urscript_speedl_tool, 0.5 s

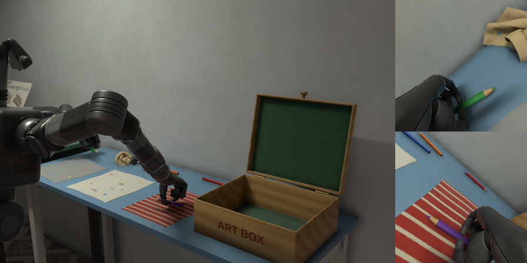R -97 608 1354, 0 100 0, 63 0 78, 2, tips 18 34 106, 19 57 107, 6 44 65, -10 42 57, -22 41 53. L -528 581 1944, 0 100 0, -72 1 -70, 2, tips 18 -34 107, 19 -56 108, 6 -44 64, -10 -42 57, -22 -41 52. Base. Camera 615, 0 25 97, 100 1 0

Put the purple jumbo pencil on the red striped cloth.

speedl(in_tool([0.001, 0.000, 0.009, 0.00, 0.00, 0.00]), a=5) # right
rq_move(249) # right
set_thumb([-0.001, -0.008, 0.003]) # right
set_index([-0.002, 0.009, 0.004]) # right
set_middle([0.000, 0.000, 0.000]) # right
set_ring([0.000, 0.000, 0.000]) # right
set_little([0.000, 0.000, 0.000]) # right
speedl(in_tool([0.000, 0.000, 0.000, 0.00, 0.00, 0.00]), a=5) # left
rq_move(255) # left
set_thumb([0.000, 0.000, 0.000]) # left
set_index([0.000, 0.000, 0.000]) # left
set_middle([0.000, 0.000, 0.000]) # left
set_ring([0.000, 0.000, 0.000]) # left
set_little([0.000, 0.000, 0.000]) # left
set_base([0.000, 0.000, 0.000])
